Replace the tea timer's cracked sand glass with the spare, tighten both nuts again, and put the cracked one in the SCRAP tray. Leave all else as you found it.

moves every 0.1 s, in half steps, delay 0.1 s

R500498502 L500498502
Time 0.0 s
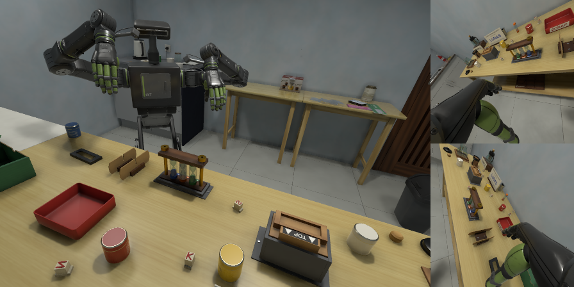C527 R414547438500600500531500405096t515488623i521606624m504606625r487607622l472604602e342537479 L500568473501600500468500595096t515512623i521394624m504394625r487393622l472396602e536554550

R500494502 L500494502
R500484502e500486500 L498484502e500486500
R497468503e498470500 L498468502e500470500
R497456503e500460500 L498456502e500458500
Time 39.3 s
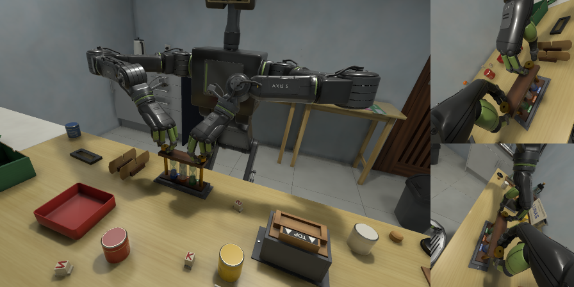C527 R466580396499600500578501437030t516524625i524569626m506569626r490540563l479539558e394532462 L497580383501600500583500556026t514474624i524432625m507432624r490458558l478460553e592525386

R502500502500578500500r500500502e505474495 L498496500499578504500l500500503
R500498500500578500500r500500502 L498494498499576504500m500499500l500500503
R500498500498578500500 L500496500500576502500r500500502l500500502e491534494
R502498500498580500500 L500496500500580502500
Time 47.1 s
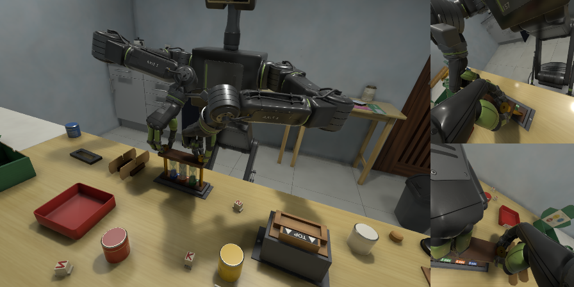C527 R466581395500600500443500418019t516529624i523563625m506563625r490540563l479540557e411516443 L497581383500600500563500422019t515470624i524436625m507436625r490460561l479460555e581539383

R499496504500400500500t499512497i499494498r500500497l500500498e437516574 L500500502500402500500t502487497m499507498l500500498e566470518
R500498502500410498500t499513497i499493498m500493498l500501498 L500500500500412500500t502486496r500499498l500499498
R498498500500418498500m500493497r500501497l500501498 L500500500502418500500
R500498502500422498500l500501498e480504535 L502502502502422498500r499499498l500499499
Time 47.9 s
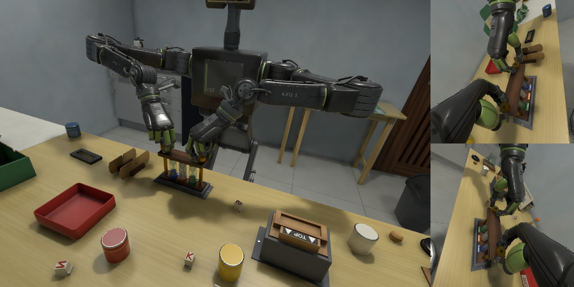C527 R466581396499600501564501423019t516529624i523562625m506563625r490541557l478541552e394521464 L496580383500600500592500539018t516469624i524436625m506436625r490458556l478459551e596531387

R500496500500422498500t499510497i500496499m500495498r500502499e505578477 L502504500499424496500
R500498500500412500500t499512496m500494498 L504504501501412496500
R502498500498400500500t499509498m500495499 L504504501501398496500
R502496500498390500500t499510497m500494498 L504504501499390496500e389496482
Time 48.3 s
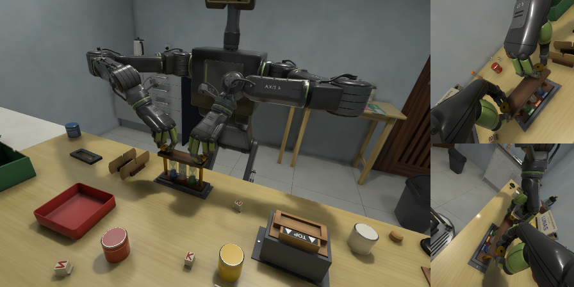C527 R465581396500600501596500471019t516530624i524563625m506564625r490543556l478542551e396533458 L496580383499600500556500583018t516470624i524436625m506437625r490458556l478459551e586530384

R502498500500396500500t499508498i499496499m500495498 L504504501499394496500t500490497i499505498m500504498r500499500l500499500e393470492
R502498500500434500500t500503499i500499499m500499499 L506504499499432496500t500496499i500502499m500501499l500499500e428462501
Rt500499500i500501500m500501500 L506502501t500501500i500498500m500498500r500501500l500501500e473472502
R502496502t500497500i500504500m500504500 Lt501502500i500496501m500496501r500501500l500501500e493478503
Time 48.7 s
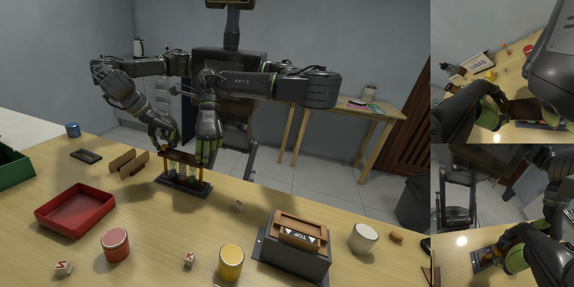C527 R465581396501600500593499537020t516529624i524563625m506564625r490543556l478542551e406537446 L496580383499600500491500600019t515471624i524437624m506437624r490457556l478458551e566525382

R502496502500508502500t500496500i500504500m500504500 L506500501500508498500t501503500i500495501m500496501
R502496502500546502500 L502496500500546498500t500502500i500497500e540486502
R502496500500586502500t500499500i500503500m500502500r500498504l500499503 L500496502502586500500e585504504
R502496502500604502500r500499503 L501496504502604502500m500499500
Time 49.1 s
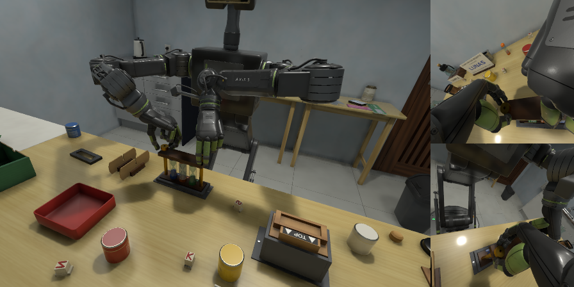C527 R466581396500600500597500525028t516525624i524567625m506568625r490543556l478542551e404536448 L496581383500600500503500600027t516475624i524432625m506433625r490459556l478459551e569521382

R502496502500606500500t499500500r500498507l501498506e457472567 L503496503502606502500
R503496503500596500500r500500504l500499503 L502494500500598502500m500499500r500501502l501502502
R502498502500584500500r500500504 L500496500499586504500r500501506l501501505
R502500502498580500500r500500502l500500502e494466519 L500498500501578504500r500501505l501501504
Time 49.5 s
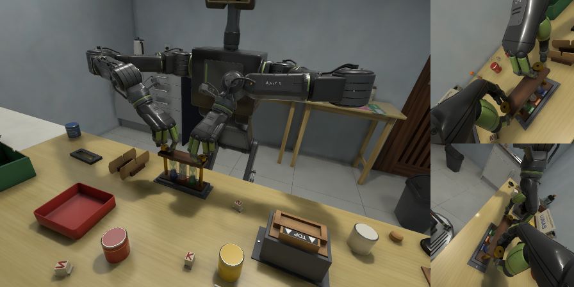C527 R466580396499600500588501453029t515525624i524569625m506569625r490541562l478540556e395530461 L497580383501600500570499571028t516475624i524432625m506432625r490459557l478460552e590524385

R502500502500578500500r500500502 L500496500502576502500t499500500
R502498502500578500500e501500496 L500494500500576502500r500500502l500500502e511502504
R500498500500578500500r500499501l501500501 L498494500499576504500r500500502
R500498500498580500500r500499501l501500501 L498496500499578504500r500500502e487534493
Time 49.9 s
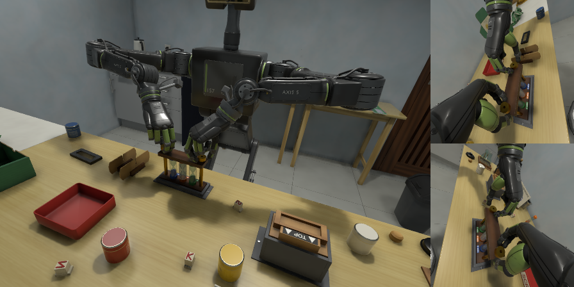C527 R466581396499600501548501412029t515525624i524569625m506569625r490541565l478540558e394526463 L497580383501600500598499520028t515475624i524432625m506432625r490460562l478461556e596526388

R502496498498580500500 L500498502500580502500r500500502l501500502
R502498498500586500500l500499501 L502498502500586500500r500500502
R502498500500598502500 L502498502498598500500r500500502e436562482
R500500502500608502500t500502500i499499500m500499500 L499500504498608502500t500498499i499500500m500501499l500500501
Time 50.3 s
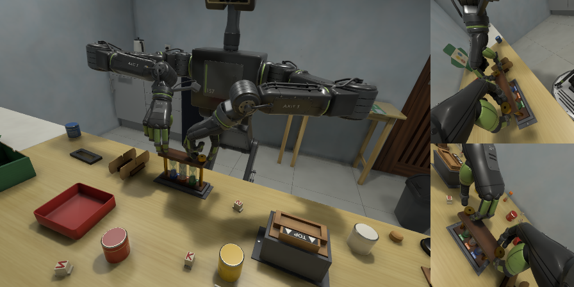C527 R466580396501600500489500401029t515525624i524569625m506569625r490540566l479539559e399526454 L497580383501600500592499462028t515475624i524432625m506432625r490460565l479461559e591533385

R500502500502612502500t501507499i499497500m500497499r500500499l500500499e583472418 L502502502500612502500t501493499i499502500m500503499r500500499l500500499e403520483
R502504502502594500500t500505500i500496500m500495500r500500501l501500500e578448439 L500500502500594500500t500496500i500504500m500504500r500500501l500500501
R502498502500552502500t500501500i500496500m500495500r500500501e552454468 L499498504498552500500t500497501r500500501
R499498504t500497500i500496500m500496500l500500501e520472492 L501498504t499503501i500504501m500501501
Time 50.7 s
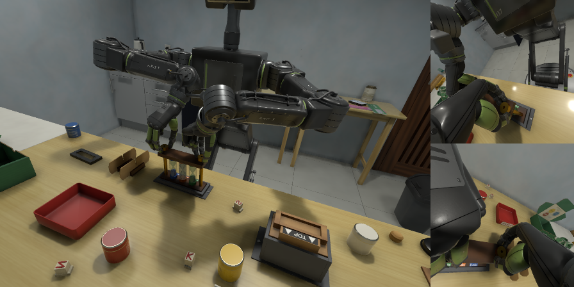C527 R466581395501600500424501435023t515529624i524566625m506566625r490540565l479539559e415520438 L497581383500600501540501408022t516471624i524434625m506434625r490460565l478461559e573540382

Ri500495500m500501500e508480500 Lt500501500i500499500
Ri500495500m500501500 L500500502500498500500t500495498i499501499m500502499r500500499l500500499
Ri500495500 Lt501488497i499504498m500505498r500500497l501500497
R500500502500498500500t500504499i500499499m500497499r500500499l501500499 L500500500500498500500t501486496i499506498m500506497
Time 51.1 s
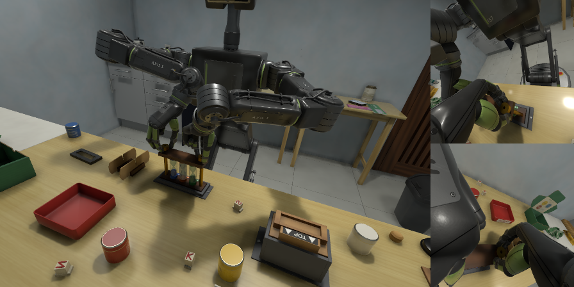C527 R466581396500600500420500441023t515526624i524561626m506565626r490540566l478539560e418515438 L497581384500600500534500406021t515471624i524435625m506435625r490460566l478461560e572540382

Rt501507499i499498499m500495499r500500497l501501498 Lr500500497l501499497
R500498502500482500500m500496499l501500497 L502498502500482500500i499506499m500506498r500500497
R500498502502442500500t500506499i499497499r500500497 L500498502500442498500r500500497l500500498
R499498504502408498500t500507499i499496499m500497499r500500497l500500497 L500498502500408498500r500500497l500500498e579496511
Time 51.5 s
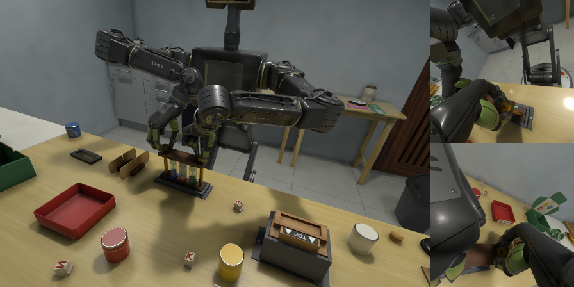C527 R466581395500600500423500436020t515527624i524561625m506563625r490540564l479539558e417515439 L497581383500600500539500408018t515469624i524435625m506436625r490460562l479460556e573540382

R499498504500394498500t500509498i499495498m500496498r500500497 L500498502500392500500r500500497l500500498
R499498504498394498500t499510498i499494498m500495498r500500497l501501498 L500500502500394500500
R499498504498402498500t499511497r500500497l501501498 L500500502500404500500r500499498l500499498
R499498504500408498500t499512497i499493498m500494498l500501498 L500500502500410500500
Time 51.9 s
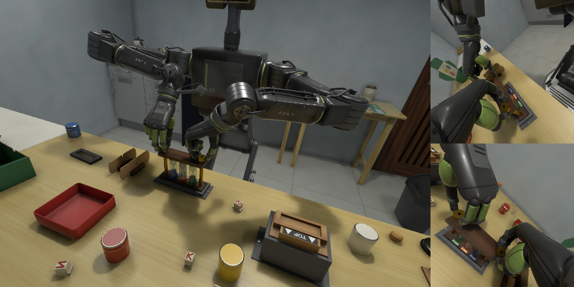C527 R466581396500600501485501401019t516528624i523561625m506563625r490540561l479539555e402518453 L497581383501600500591499458018t515469624i524435625m506436625r490460559l479460554e591538385

R497498503500416498500r500501497l500500498e474502546 L500500502500418500500
R498498502500422498500l500501498 L500500502502424500500i499506498r500499499l500499498
R498498502498428498500 L500502500500428498500
R498498502498428498500 L500502500500428498500
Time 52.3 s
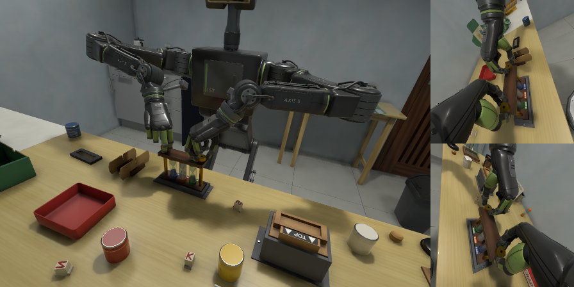C527 R466581396499600501547501412019t516529624i523561625m507563625r490541557l479540552e395519463 L497580383500600500598500518018t515469624i523436625m506436625r490459557l478459552e597534387

R500496500500428498500r499501499l500501499e497536493 L502502500500426498500r499499499
R500496500500428498500e502560482 L502504500500426498500
R500496500500420498500e511576468 L502504500501420496500
R500498500500406500500t498509498i499494498m499494498r500502499 L502504500501406496500
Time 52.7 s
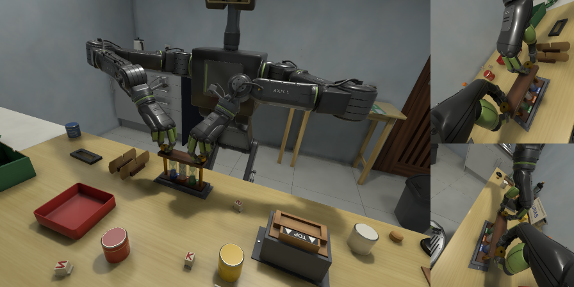C527 R466581396500600500585500447019t516529624i523561625m507563625r490542556l478542551e395527462 L496580383499600500575501566018t515469624i523436625m506436625r490458556l478458551e592533385

R500498500500394500500t498507498i500495498m499495498 L504504499499394496500
R500498500498390500500e531514460 L504504499499390496500e386490486
R502498500500410498500t500504499i500497499m500497499r500499500 L506504501499408496500t500493498i500503499m500503499e405464496
R502496500502452500500t501501500i499500500m501500500 L506502501499450496500t500499500i500501500m500499500
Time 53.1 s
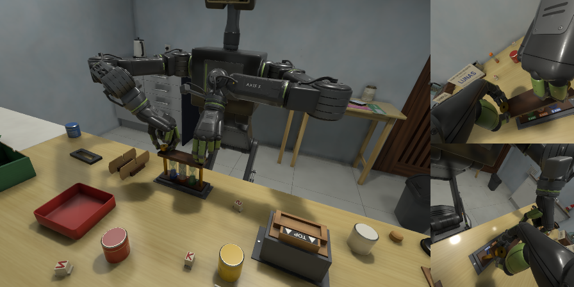C527 R465581396500600499598500519019t514528624i524561625m506563625r490543555l478542551e402536450 L496580383498600500511500599018t515470624i524436625m506437624r490458556l478458550e572532382

Rt501498500i499503500m501502500 Lt500501500i500498500m500497500e485478501
Rt500497500i499504500m500504500 L506500501t500502500i500496500m500496500e498478502
R504496501500522502500t500496500i500504500m500504500 L504498501502522498500e520480502
R502496502500564502500t500498500i500504500r500500501l500500501 L502498500502564498500i500499500
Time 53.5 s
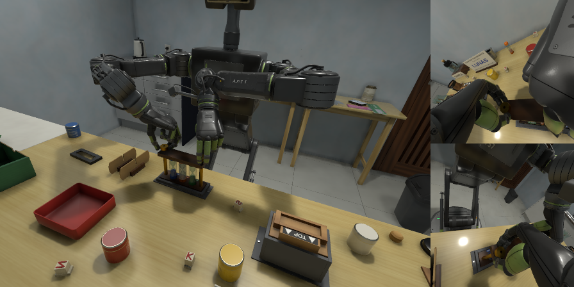C527 R466581396500600500592499539024t516526624i523564625m506565625r490542556l478542551e406536445 L496580383499600499489501599023t515472624i524434625m506434624r490458556l478458550e566525382

R502494502500596502500i500503500m500502500r500499502l500499501 L502496502502596500500
R502496502500606500500i500502500r500500504l500499503 L501496504502606502500
R503498503498604500500t500501500r500499503l501498505e462464561 L502496502501604504500
R503498503498592500500r500499506l500499503 L502496500499592504500t500501500m500499500r500500503l500501503
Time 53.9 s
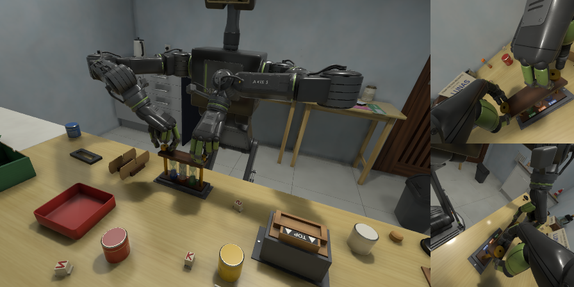C527 R465580396499600501598501479029t515524624i523568625m506569625r490542558l478541552e397534457 L496580383501600500547499588025t515473624i524433625m506433625r490458556l478458550e583526383

R502498502500582500500l501498503 L500496500499582504500i500499500r500501504
R500500502500576498500r500499504l501499503 L500496500502578502500t500502500
R502498502500576500500r500500502e500490502 L500496500502574502500i500499501r500500502l501502503
R502498502500576500500r500500502l500500502 L500496500499574504500m500500501r500500502l501501503
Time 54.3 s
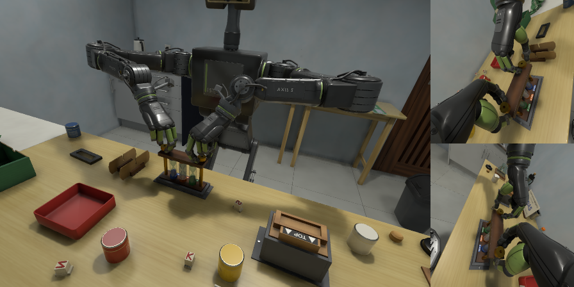C527 R466580396500600500567500425029t516525624i523568625m506569625r490540564l479539557e394526464 L497580383501600500591499542027t515474624i524432625m506432625r490459560l478459553e595528387

R502496498500578500500 L500496500500576502500
R500498498500580500500l500500501 L500496500500578502500r500500502l500500502
R500498500498582502500 L500498502498582502500r500500502
R500498500500592502500 L500498502498592502500r500500502l500500502e445548482
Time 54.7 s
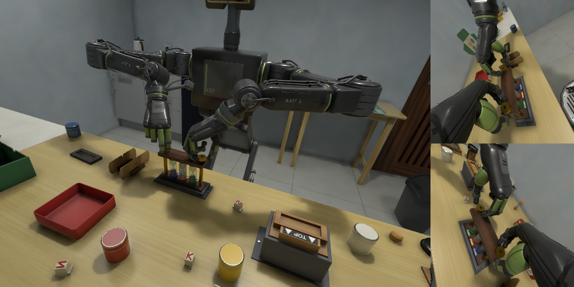C527 R466580396500600501515501401029t516525624i523568625m506569625r490540566l479539559e396525459 L497580383501600500599500487028t515475624i524432626m506432626r490459562l478460556e595531387

R502498500500604500500t499501500i500499500m500499500 L499496504500604500500t500499501i500501500m500501500r500501503l501500503
R502500500500612500500t500504499m500498499e578490412 L501498504500612500500t500497500i500503499m500502499l501500502
R502498500500610502500t500501500m500499500e585466420 L500496502498612502500t500499500i500501500m500501500
R502500502502580502500t500503500i500499500m500498500e567462447 L499500504500580502500
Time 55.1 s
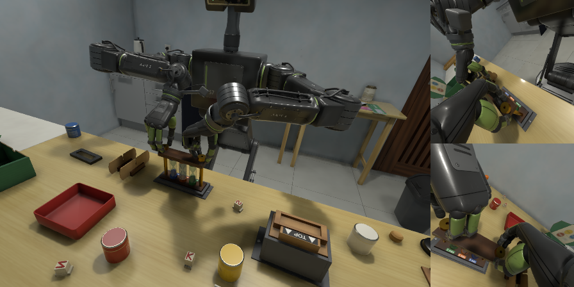C527 R466580395501600500436500423026t515527624i523568625m506567625r490540566l479539559e413522440 L497580383500600500555500417025t515473624i524433625m506433625r490460566l479461559e576538382

R499500504502536502500t500508498i500497499m500496499r500500498l500501498 L501502504500534500500
Rt500499500i501500500m500501500r499500500l500500501
Ri500501501r500500501l500500501
hold
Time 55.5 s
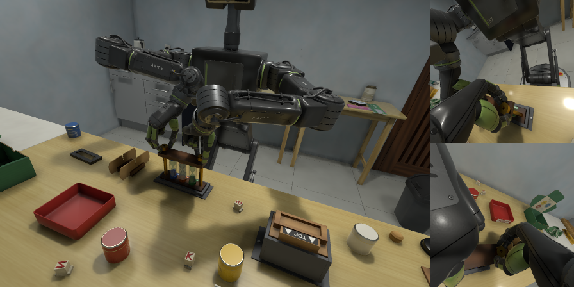C527 R466581395500600500419500442022t515529624i524566625m506566625r490540565l479539558e417520437 L497580384500600500533500405026t515474624i524433626m506433626r490460566l479461559e572538382

hold
L500498500
Rm500499500 L500498500
hold
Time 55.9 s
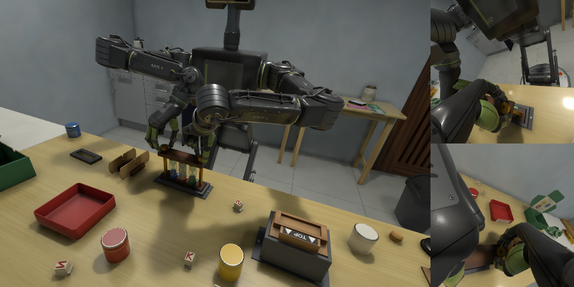C527 R466581395500600500419500442027t515526624i523567626m506568625r490540566l478539560e417520437 L497580383500600500533500406026t515474624i524433626m506433626r490460566l479461559e572538382

L500498502
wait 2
R500500502t500504500i500493499m500495500e502492500 L500500502t500496500i500506500m500506500
R500502502500498500500e502486502 L500500502500498500500
Rt500504500i500494500m500495500e502484502 Lt500496500i500501499m500501499
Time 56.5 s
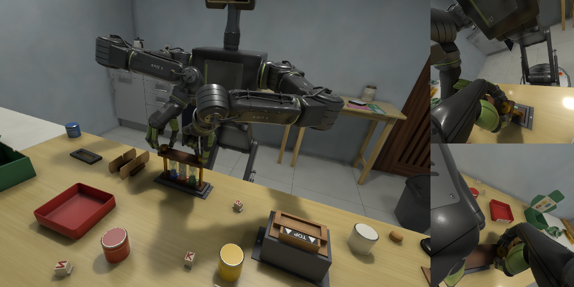C527 R466581395500600500419500441022t515528624i524564625m506565625r490540566l478539560e417518437 L496581383500600500533500406022t515472624i524435626m506435626r490460566l479461559e571538382

R502498502500498500500t500502500i500499500m500499500 Lt500498500i499503499m500502499
Rt501508498i499498499m500497498r500500498l501500498e502490500 L500500500498498500500t501493498i499506498m500505498r500500499l500500499
R500500502500498500500t501514496i499495498m500495497r500500497 Lt501488496i499509498m500508497r500500497l500500497
R500498502t501514496i499494498m500494497r500500497l501500497 L502498502500498500500t501487496i499509498m500508497l501500497
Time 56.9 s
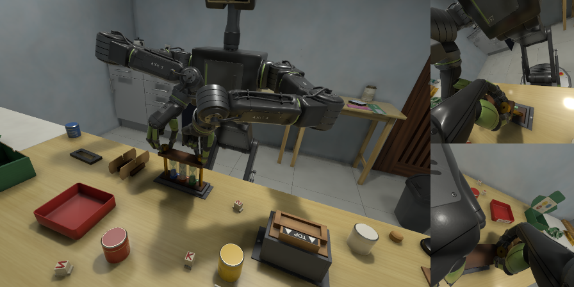C527 R466581396500600500420500440020t515528624i524563626m506564626r490540566l479539559e418516438 L496581383500600500534500406020t515471624i524436625m506436625r490460566l479461559e572538382

R500498502500492500500i499492498m500492498r500500497 L502498502500492500500r500500497
R500498502500456500500r500500497l501500497 L502498500500456500500r500500497l501499498
R500498502500416498500r500500497 L500498500500416500500l500500498
R501498504500396498500t500514496r500500497l500500498 L502500500500396500500r500500497l500500498
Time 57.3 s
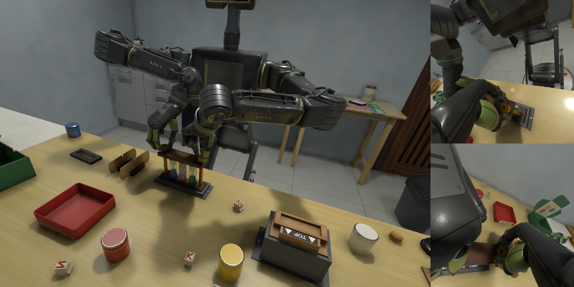C527 R466581395500600500429500430018t516529624i524562625m507563625r490540562l479539556e415516440 L496581383500600500547500412019t514470624i525437626m507436625r490460562l479460556e575539382

R501498504500390500500r500500497l500500498 L502500502500390500500t503487497i498507498l500500498
R499498504498396500500 L502500502500398500500r500499497l500499498e566478518
R499498504498408498500 L500500500500408500500
R500500502500416498500t499513496m499493497r499501498l500501499 L500500500500416500500t503487496r500499498l500499498
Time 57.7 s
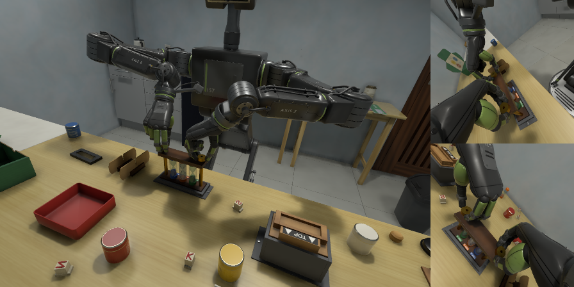C527 R466581396499600500498500400018t516529624i524562625m507563626r491540559l479539553e400519456 L496581383501600499595499470018t514470624i524437626m507436625r490460559l478460553e593536386

R500500502500422498500 L502502500500422500500
R498498502500426498500 L502502500502426500500
R498498500500428498500r500501499l500501499 L502502500500428498500r500499499l500499499
R500498500500428498500 L502504502500428498500
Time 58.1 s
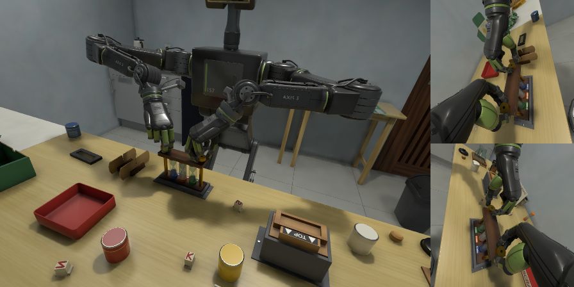C527 R466581396499600500554501416018t516530624i524562626m506563625r490541557l479540552e394521463 L496580383500600500596500528018t515470624i524437626m507437625r490459557l478459551e597532387

R500498500500426498500e501550486 L502504502500428498500
R502498500500422500500r500502499l500501500e508572473 L504504501501424496500
R500498500500410500500 L504504501499410496500
R500498500500398500500 L504504501499398496500
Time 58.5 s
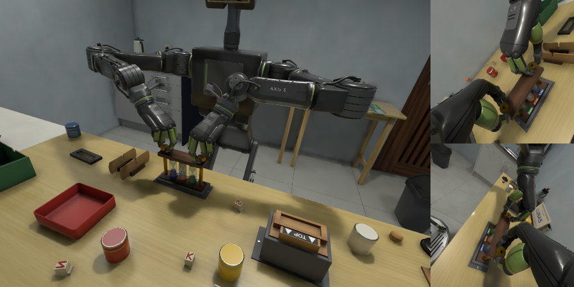C527 R466581396500600500590501457018t516529624i524562625m506563625r490542556l478541551e395531461 L496580383499600500567500574018t515470624i524437626m507437625r490458556l478458551e590531385

R500498500498390498500 L504504501501390496500e389496484
R500498500498398498500t499509497i499496498m500495498 L504504501501396496500t502490498i499505499m500504499r500499500e393470494
R502496500500438500500t500503500i500499500m500499500 L506502501499436496500t501497500i500501500m500501500r500499500e430462501
Rt500499500i500501500m500501500 Lt500501500i500498500m500498500r500501500
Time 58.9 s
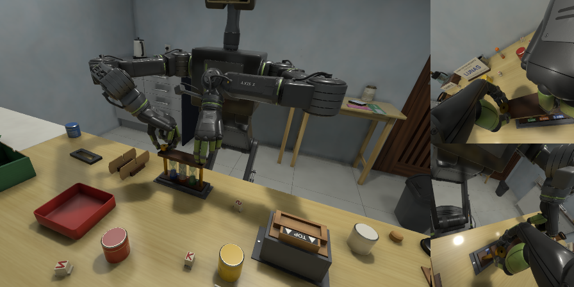C527 R465581396501600500595499531018t516529624i523562625m506563625r490543556l478542551e404537447 L496580383498600500498500600019t515471624i524438625m507437625r490458556l478458551e569528382

Rt500497500i500503500m500504500 L505502503t500502500i500496500m500496500r500501500e493480503
R502496502500512502500t500497500i500504500m500504500 L503500503500512498500t500503499i500495500m500495500e508480502
R502496502500552502500 L502496502502552498500
R502496502500590502500t500500499 L502496502502588500500
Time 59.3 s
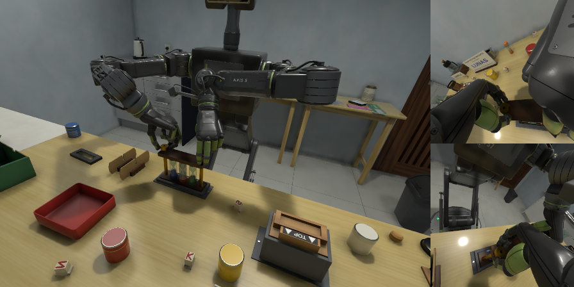C527 R466581396500600500593500536025t516526624i524565625m506567625r490543556l478542551e406537446 L496580383500600499492501600026t515475624i524434626m507434625r490458556l478458551e566523382

R502496502500604500500t499500500i500503500m500501500r500498504l501498502e448482571 L502496502502604502500
R502496502498604500500r500499504l500499503e460462563 L501496504502606502500t500499501i500499500r500501502l500501501
R502498502498594500500r500498507l500498506 L502496502500596502500m500499500r500501506l501502505
R503498503500584500500m501501500 L500496500499584504500i499499500r500501505l500502504
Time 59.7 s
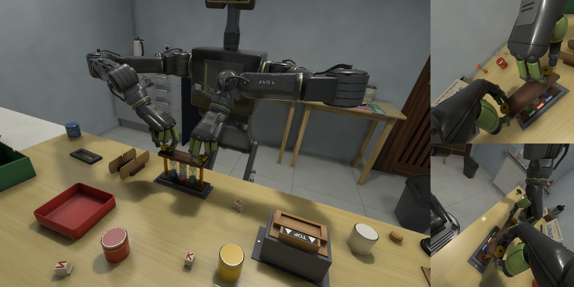C527 R465580396499600500594501466028t516525624i524569626m506568625r490541559l478540553e396532459 L496580383501600500559499581029t515476624i524432626m507432625r490459556l478458551e586524384

R502498500500580500500r500499505l500500503 L500498500501578504500l501501505
R502498500500578500500r500500502l501500502 L500498500502576502500r500500502l501501504
R502500502500578500500r500500502e504498493 L500496500500576502500l501501504
R500498502500578500500 L500494500499578504500t500501500r500500502l500500502
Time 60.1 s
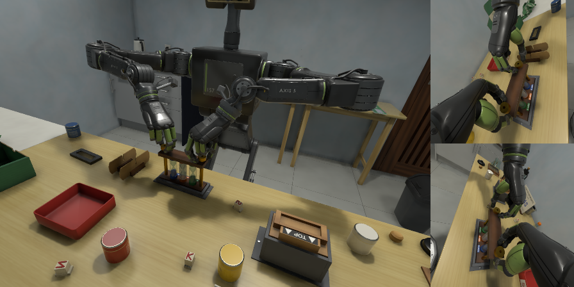C527 R466580396500600500559500419029t515525624i524569626m507569626r490540565l478540558e394526464 L497580383501600500594499533029t515475625i523431626m507431625r491460562l479461557e596527387

R500498500500580500500l500500501 L500496500499580504500r500500502l500500501e489540494
R500496498498584500500 L498498502500584502500e468564489
R502498498500590502500 L500498502498590500500r500500502e448560483
R502498500500602502500 L502498502498600500500
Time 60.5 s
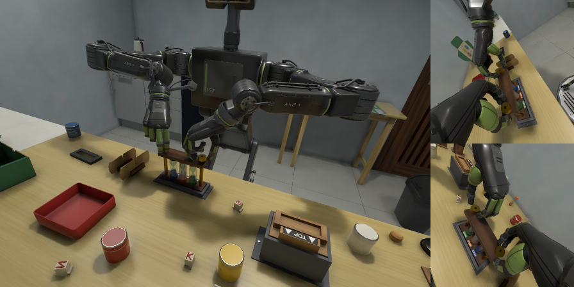C527 R466580396501600500495500400029t515525624i524569626m507569626r490540566l479539559e400526454 L496580383500600500594500467030t515476625i523431626m507431625r491460565l479461559e590538385

R500500502500610502500t500503499i500498499m500498499 L501498504500610502500t500496499i500503499m500501500
R500500502500612500500t500507499i500495499m500496499r500500498l500500499e583476419 L499496504500612502500t500491498i500505499m500503499r499500499l500500499
R502502502502588500500t500504500i500495500m500495500r499500500l501500500e572456442 L499500504500588500500t500495500i500505500m500504500r499500500l500500501
R500500502502542502500t500497501r500500501e543462472 L500500502498542500500t500501501m500504501r500500501l500500501
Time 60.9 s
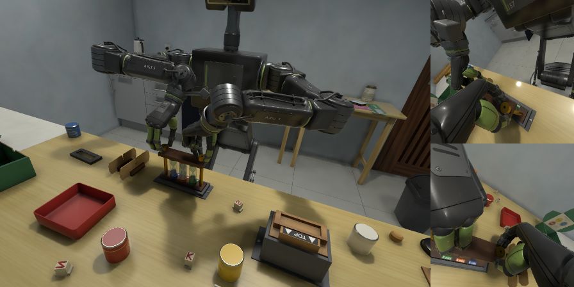C527 R466581396501600500432500427025t515527624i524567625m507567625r490540565l478539559e412524441 L497580383500600500551500414024t515472624i523433625m507432625r490460565l479461559e576540382

Ri500496500m500501500l500500501e513478495 L501502504t500503501i500498500m500503501
Ri500495500e504484501 L502500502i500498500m500505500
Lt500498500i500502500m500501500
Rt500507499i499499500m500497500r500500499l500500499 L500500500500498500500t500492498i500505499m500503498r500500499l500500499
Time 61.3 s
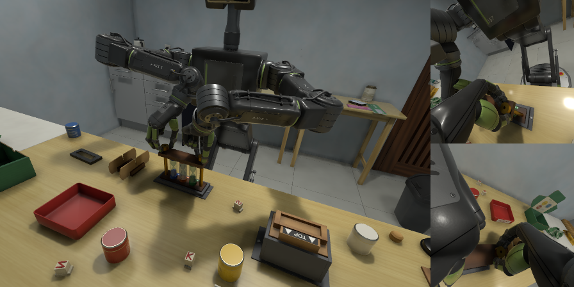C527 R466581396500600500420500441024t515525625i524562625m507566625r490540566l479539560e417518438 L496580384500600500534500406023t515473625i524433625m507437626r490460566l479461560e572540382

R502500500500498500500t501512497i499497498m499494498r500500497l501500498 Lt501487497i499508499m499505498r500500497l501500497
Rl501500497 L502498500500498500500t501490497i499506498
R500498502500474500500t500505499i500497499m500498500r500500497e485492515 L502498502498474500500r500500497l501499497
R499498504500434500500t500505499i499496499m500498500r500500497l500500497 L500498502498434500500m500505498r500500497l501500497
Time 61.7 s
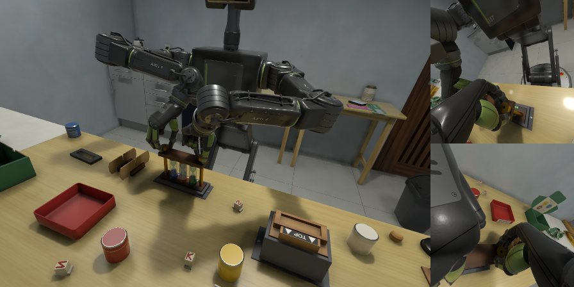C527 R466581395500600500420500440019t515529624i524562625m506563624r490540564l479539558e417518438 L496581383500600500535500406019t515470624i524436626m506437625r490460564l479461558e572540382

R501498504500404498500t500507498m500497499r500500497 L500498502500404500500t501490498r500500497l500500498
R501498504500392498500t500509498i499494499m500496499r500500497l500501498 L502498500500390500500t502488497i499506499m500506498r500500497l500500498
R499498504500394500500t500510497i499494498m500496498r500500497l501501498 L502500500502394500500t502487497i499507499r500500497l500500498e580480519
R499498504498404500500t500511497i499493497m500495498l501501498 L500500502502406500500t502487496i499508498l500499498
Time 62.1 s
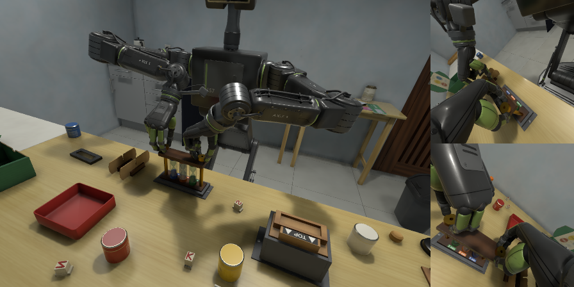C527 R466581396500600501470501405019t515529624i523562625m506563625r490540560l479540555e404518450 L497581383501600499583499445019t515470624i524436625m506437625r490460560l479461555e587540384

R497498503500412498500t500512497r500501498l500501498 L500500502500412500500r500499498l500499498
R498498502500418498500l500500498 L500500502500420500500t501486496
R498498502500424498500r499501498l500501498e484502527 L502500502500426500500r499499498l500499499e507498504
R500496502500426498500r499501499l500501499 L502502502500426498500
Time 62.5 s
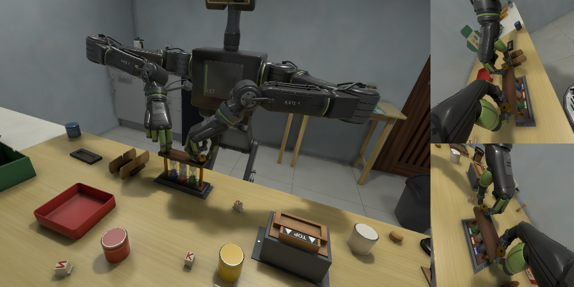C527 R466581396499600501536501407019t516529624i523562625m506563624r491541558l479541552e395521462 L496580383500600499600500508018t515470624i524436625m506438625r491459558l479460552e597535387

R500496500498428498500 L500502502500428498500
R500496500498428498500r500502499e497546493 L502502502500428498500r500498499l500499499
R500496500500428498500e505568478 L502502502500428498500
R500496500500418498500t499508498i499494499m500496499e516568465 L502504500501418496500
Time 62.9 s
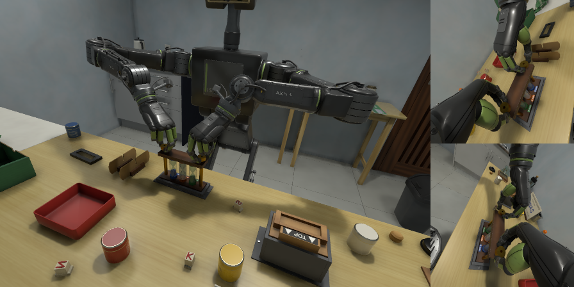C527 R466581396499600500579500439019t515529624i523562625m506563624r490542556l478542551e394525463 L496580383500600500582500558018t514470624i524436625m506438625r490458556l478458551e593535386

R500498500500404500500t499507498i500495499m500497499 L502504500501404496500
R500498502500392500500 L502504502499392496500e390500481
R500496500498388500500t499508498m500496498e532508458 L502502500499388496500t504487496e384466488
R502496500498416498500t500504499i499497499m500498499 L502502500498414498500t502494498i499503499m500502499e415448496
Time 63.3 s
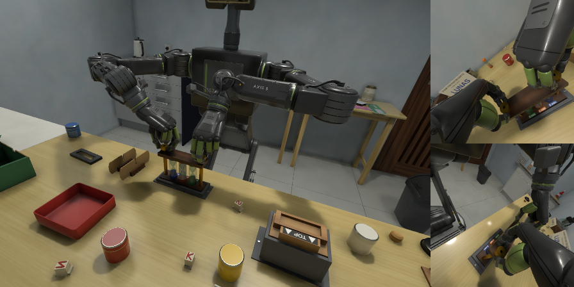C527 R466581396500600500600500502019t515529624i524562625m506563625r490543556l478542551e400536453 L496580383499600500527500596018t513470624i524437625m506438625r490457556l478458551e577534382

R502496500502462500500t501500500i499501500m500501500e527508469 L504500501498460498500t501500500i500499500m500499500e456460503
Rt501498500i500503500m500503500 Lt500502500i500497500m500497500
R502496502t500497500i500504500m500504500 L503500503t500504500i500495500m500496500e498482502
R502494502500530502500 L502496502500530498500t500503500m500496500e526480502
